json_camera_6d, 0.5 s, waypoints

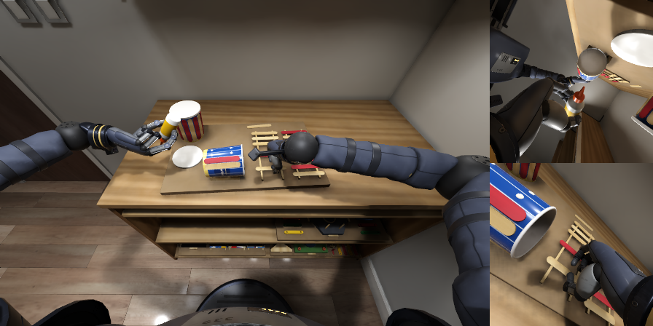R 95 9 618, 0 62 78, -15 -77 62, 7, tips 17 31 106, 18 63 108, 7 43 74, -10 40 66, -22 39 59. L -216 -95 508, 77 -57 29, -63 -76 15, 29, tips 15 -23 125, 24 -67 125, 6 -69 126, -10 -43 55, -22 -42 50. Base. Head 1 50. Camera 521, 0 -64 -77
{"right": {"position": [0.095, 0.009, 0.618], "rotation": [-0.989, 0.113, -0.095, -0.148, -0.774, 0.615], "gripper": 0.007, "thumb": [0.017, 0.031, 0.106], "index": [0.018, 0.063, 0.108], "middle": [0.007, 0.043, 0.074], "ring": [-0.010, 0.040, 0.066], "little": [-0.022, 0.039, 0.059]}, "left": {"position": [-0.216, -0.095, 0.508], "rotation": [-0.132, 0.293, 0.947, -0.628, -0.764, 0.149], "gripper": 0.029, "thumb": [0.015, -0.023, 0.125], "index": [0.024, -0.067, 0.125], "middle": [0.006, -0.069, 0.126], "ring": [-0.010, -0.043, 0.055], "little": [-0.022, -0.042, 0.050]}, "base": [0.000, 0.000, 0.000], "head": [0.022, 0.873]}

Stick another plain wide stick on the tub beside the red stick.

{"right": {"position": [0.094, 0.020, 0.633], "rotation": [-0.990, 0.106, -0.088, -0.138, -0.777, 0.615], "gripper": 0.007, "thumb": [0.017, 0.031, 0.106], "index": [0.018, 0.063, 0.108], "middle": [0.007, 0.043, 0.074], "ring": [-0.010, 0.040, 0.066], "little": [-0.021, 0.039, 0.059]}, "left": {"position": [-0.216, -0.095, 0.508], "rotation": [-0.132, 0.294, 0.947, -0.628, -0.764, 0.149], "gripper": 0.014, "thumb": [0.016, -0.034, 0.123], "index": [0.023, -0.062, 0.124], "middle": [0.006, -0.064, 0.125], "ring": [-0.010, -0.043, 0.055], "little": [-0.022, -0.042, 0.050]}, "base": [0.000, 0.000, 0.000], "head": [0.020, 0.872]}
